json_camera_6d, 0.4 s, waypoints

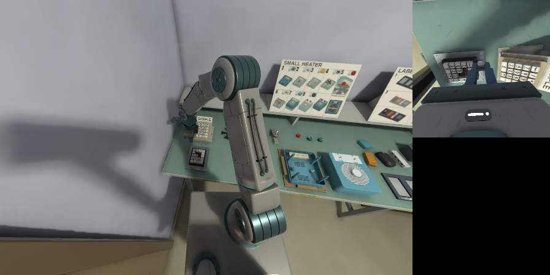R -88 8 831, 0 59 81, 13 -80 59, 17. Base. Camera 766, 0 -60 -80
{"arm": {"position": [-0.088, 0.008, 0.831], "rotation": [-0.992, -0.101, 0.080, 0.128, -0.799, 0.588], "gripper": 0.017}, "base": [0.000, 0.000, 0.000]}

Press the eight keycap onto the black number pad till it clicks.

{"arm": {"position": [-0.062, 0.066, 0.813], "rotation": [-0.989, -0.114, 0.091, 0.146, -0.792, 0.593], "gripper": 0.014}, "base": [0.000, 0.000, 0.000]}
